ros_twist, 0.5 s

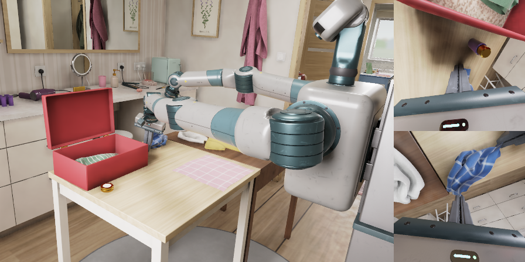R 919 -269 91, 40 0 -92, 46 87 20, 2. L 840 -105 18, 28 -17 -94, 89 41 19, 2. Base. Camera -112 859 534, 55 -78 -30, -80 -59 7

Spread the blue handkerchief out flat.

right_twist: {linear: {x: 0.000, y: 0.000, z: 0.000}, angular: {x: 0.00, y: 0.00, z: 0.00}}
right_gripper: {position: 0.000}
left_twist: {linear: {x: -0.008, y: 0.005, z: 0.029}, angular: {x: 0.00, y: 0.00, z: 0.00}}
left_gripper: {position: 0.000}
cmd_vel: {linear: {x: 0.000, y: 0.000}, angular: {z: 0.000}}
